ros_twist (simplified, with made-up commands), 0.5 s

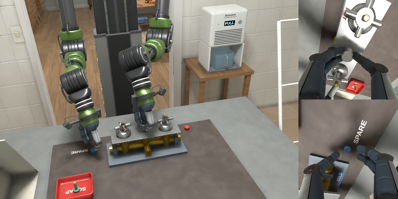R 539 -189 56, -6 -3 -100, -91 -42 7, 40, tips 0 -29 146, 12 28 147, -12 28 147. L 579 -1 125, -6 -2 -100, 96 26 -7, 15, tips 0 16 144, 12 -16 145, -12 -16 146. Base. Camera 1346 -132 693, -84 17 -51, 22 98 -4

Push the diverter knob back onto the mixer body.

right_twist: {linear: {x: 0.001, y: 0.000, z: -0.001}, angular: {x: 0.00, y: 0.00, z: 0.00}}
right_gripper: {position: 0.040}
right_thumb: {thumb_x: 0.000, thumb_y: 0.000, thumb_z: 0.000}
right_index: {index_x: 0.000, index_y: 0.000, index_z: 0.000}
right_middle: {middle_x: 0.000, middle_y: 0.000, middle_z: 0.000}
left_twist: {linear: {x: 0.001, y: 0.000, z: 0.021}, angular: {x: 0.00, y: 0.00, z: 0.00}}
left_gripper: {position: 0.000}
left_thumb: {thumb_x: 0.000, thumb_y: -0.006, thumb_z: -0.004}
left_index: {index_x: 0.000, index_y: 0.003, index_z: -0.003}
left_middle: {middle_x: 0.000, middle_y: 0.003, middle_z: -0.003}
cmd_vel: {linear: {x: 0.000, y: 0.000}, angular: {z: 0.000}}
